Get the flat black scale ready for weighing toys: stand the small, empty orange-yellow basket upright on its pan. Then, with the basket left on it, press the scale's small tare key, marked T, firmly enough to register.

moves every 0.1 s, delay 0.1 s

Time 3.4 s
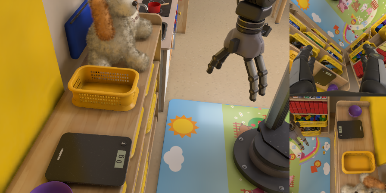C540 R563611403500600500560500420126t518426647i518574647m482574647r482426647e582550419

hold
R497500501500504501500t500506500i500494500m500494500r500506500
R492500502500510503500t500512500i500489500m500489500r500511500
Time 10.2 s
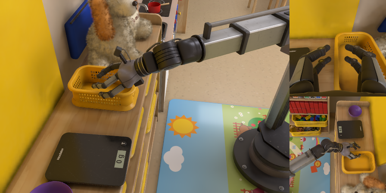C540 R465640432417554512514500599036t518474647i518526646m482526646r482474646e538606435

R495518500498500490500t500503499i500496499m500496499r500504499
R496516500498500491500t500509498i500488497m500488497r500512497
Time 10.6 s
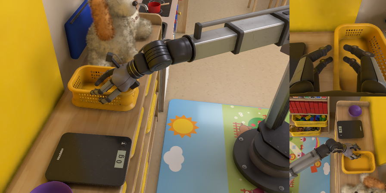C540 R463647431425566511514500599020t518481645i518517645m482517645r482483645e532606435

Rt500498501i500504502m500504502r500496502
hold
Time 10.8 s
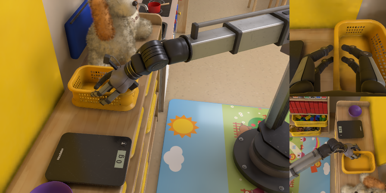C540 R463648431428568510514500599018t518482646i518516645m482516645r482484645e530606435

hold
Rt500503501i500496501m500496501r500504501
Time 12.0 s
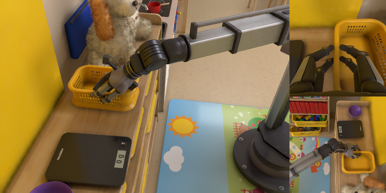C540 R463648431428568510514500599010t518485647i518511647m482511647r482495646e531606435

Rt500524488i500468481m500468481r500528482
hold
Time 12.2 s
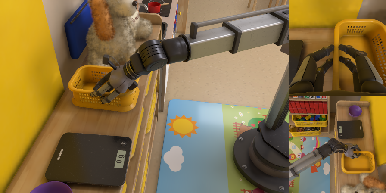C540 R463648431428568510514500599008t518486647i518509646m482509646r482495645e531606435

Rm500470482
Rt500523488
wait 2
R500498501
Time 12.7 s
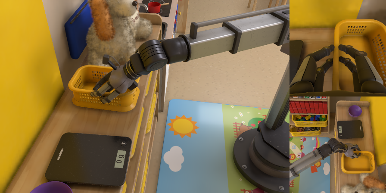C540 R463648431428568510514500599008t519486647i518509646m482508646r482495645e531606435

R500491501e500491500
R500483500e500483500
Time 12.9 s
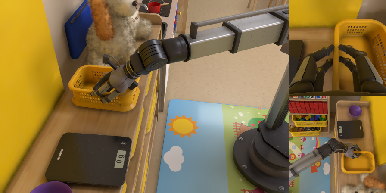C540 R463647432428568510515500599008t519486646i518510646m482508646r482495645e531605435

R500477500e501479500
R501477500e501477500
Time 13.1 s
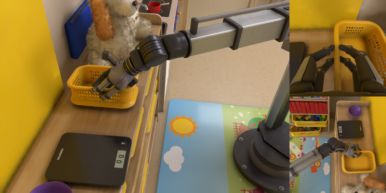C540 R463641432428568510514500599008t519487646i518510647m482508646r482495645e531600435

R501482500i500467480r500527483e501482500
R500490500e500491499
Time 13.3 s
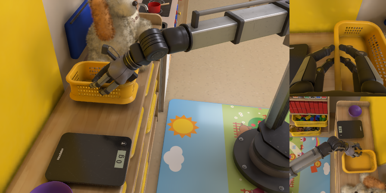C540 R463638432428568510514501599008t519487646i518510647m482508646r482495645e531596435

R500497500501500500500e500498499
hold
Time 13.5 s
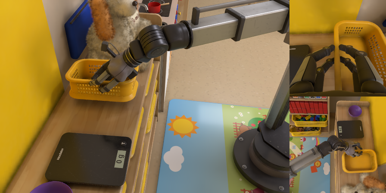C540 R463637432428568510514500599008t519487646i518510647m482508646r482495645e531595435

hold
R500500500
R500500499
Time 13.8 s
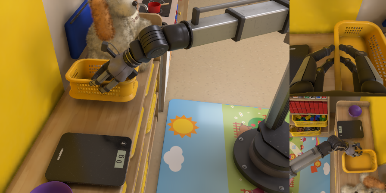C540 R463637432428568511514500599008t519487646i518510647m482508646r482495645e531595435

R501500495500497500500
R503500490500493500500
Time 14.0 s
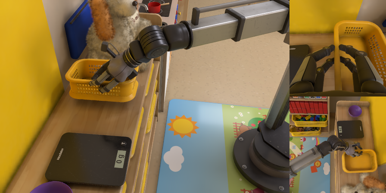C540 R463637431428568509513500599008t519487646i518510647m482508646r482495645e531595435

R507500484500488500500
R510500478501484500500
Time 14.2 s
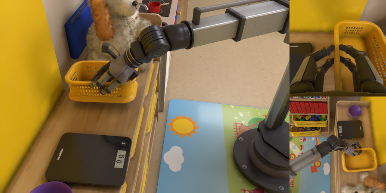C540 R465637427427568503505500600008t519487646i518510647m482508646r482495645e532595435

R513500472501479500500
R514500468500475500500
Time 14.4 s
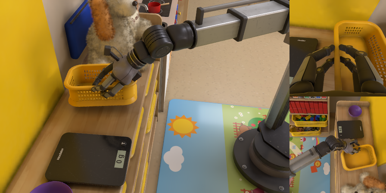C540 R467637421428569493490499600008t519487646i518510647m482508646r482495645e535595436

R513500467500473500500t500521489i500466478m500470481
R512500468500472500500
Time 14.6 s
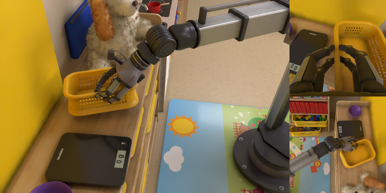C540 R471637412431569476466499594008t519487646i518510647m482508646r482495645e536595437

R509500469500472500500
R506500471500472500500
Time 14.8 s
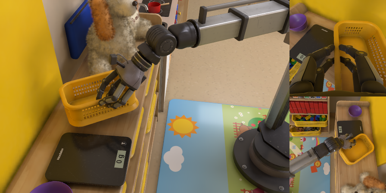C540 R473637407436569465452500588008t519487646i518510647m482508646r482495645e535595438

R504500473500473500500
R503500474500472500500
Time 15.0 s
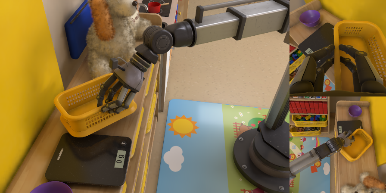C540 R474637400444569453435499576008t519487646i518510647m482508646r482495645e532595439

R503500476500472500500
R503500476499472500500
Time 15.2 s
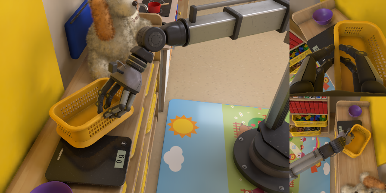C540 R475637395455569443421499562008t519487646i518510647m482508646r482495645e526595439

R502499476499472500500
R501499477500472500500
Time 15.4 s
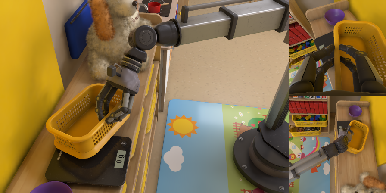C540 R476637389468568434410500544008t519487646i518510647m482508646r482495645e520595439

R499500480501476500500
R499500484500480500500
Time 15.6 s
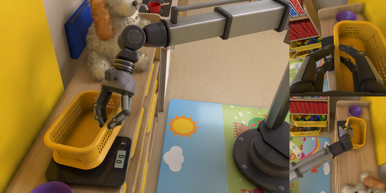C540 R477637384480569430404500527008t519487646i518510647m482508646r482495645e512595436

R499500488500484500500
R498500492500489500500
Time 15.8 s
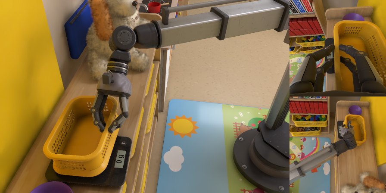C540 R477637381490568428401500515008t519487646i518510647m482508646r482495645e507595435

R499500496500494500500t499521490r500526484
hold
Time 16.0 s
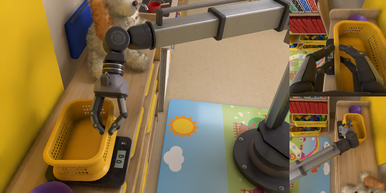C540 R476637380493569427400500509008t519487646i518510647m482508646r482495645e504595434

hold
R500500500
R500504500e501505500
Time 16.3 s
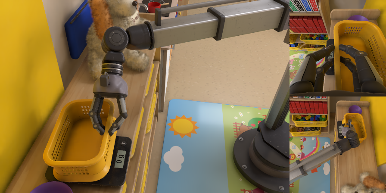C540 R477637380494569427400500509008t518487646i518510647m482508646r482495645e504595434

R500511500e501512500
R500517500e501518501
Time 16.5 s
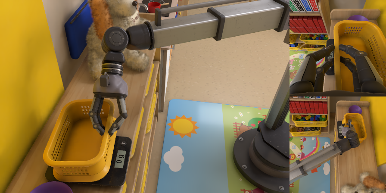C540 R477638380494568427400500509008t518487646i518510647m482508646r482495645e504597434

R500516500500500501500e500517500
R500511500e500511500
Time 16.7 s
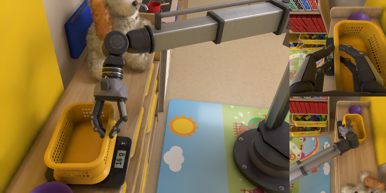C540 R477643380493568427400500509008t518486646i518509646m482508646r482495645e504601434

hold
hold
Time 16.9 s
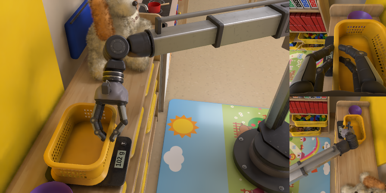C540 R477644380493568427400500509008t518485647i518509646m482508646r482495645e504602434

hold
hold
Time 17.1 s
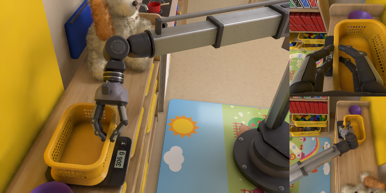C540 R477644380493568427400499509008t518485647i518509646m482508646r482495645e504602434

Rt500516493i500476487m500478488r500519490
Rt500505498i500492497m500493497r500506497
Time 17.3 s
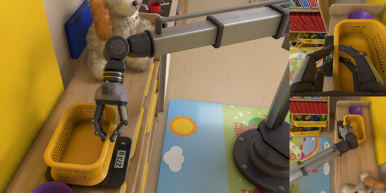C540 R477644380493568427400499509008t518485647i518509646m482508646r482495645e504602434

Rt500499500i500501500m500501500r500499500
Rt500499500i500501500m500501500r500499500
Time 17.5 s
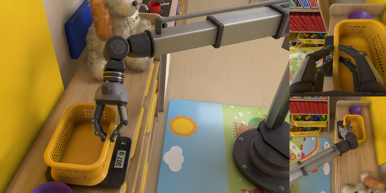C540 R477644380493568427400499509009t518484647i518510646m482509646r482494646e504602434

Rt500499500i500502500m500501500r500499500
Rt500498500i500502500m500502500r500498500
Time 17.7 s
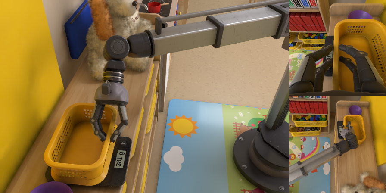C540 R477644380493568427400500509012t518483647i518511647m482510647r482493646e504602434

Rt500494500i500508500m500508500r500491500
Rt500489500i500513500m500515500r500483501
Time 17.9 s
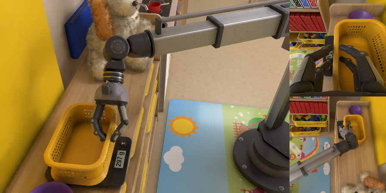C540 R477644380493568427400500509015t518482647i518512647m482512647r482492646e504602434

Ri500512500r500484501
Rt500496500i500508500
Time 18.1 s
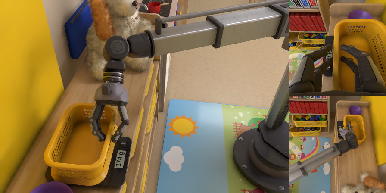C540 R477644380493568427400500509029t518475647i518520647m482520647r482482646e504602434

Rt500501500i500504500r500495500
hold
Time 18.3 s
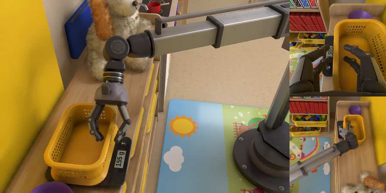C540 R477644380493568427400500509036t518473647i518525647m482526647r482475647e504602434

R500498500498500500500
R500489501493500500500
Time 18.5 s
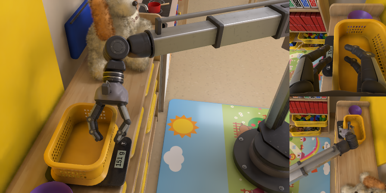C540 R477644380493568427400500509036t518474647i518526647m482526647r482475647e504602434

R500481503488500501500
R501475505485501502500
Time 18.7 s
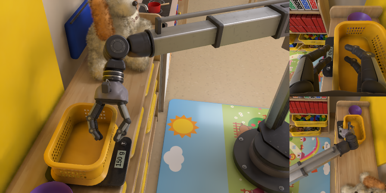C540 R476641381493563423400500509036t518474647i518526647m482526647r482474647e505602438

R502474506484502502500
R504477509487506502500
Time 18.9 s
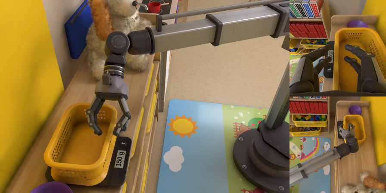C540 R477635381491554416401500510036t518474647i518526647m482526647r482474647e506602442

R506484509491512501500
R511490508495518501500
